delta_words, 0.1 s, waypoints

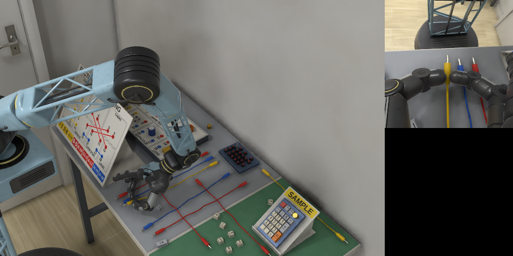R -202 1326 1140, -67 71 -19, -42 -16 89, 3, tips 0 -16 158, 30 100 175, 0 11 161, -30 104 172. Base. Camera 1358, 0 65 76, 100 -1 0

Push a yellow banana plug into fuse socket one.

R up 1 tipaway 0 close 2t500509494i500497502m500486491r500492504 B500500500
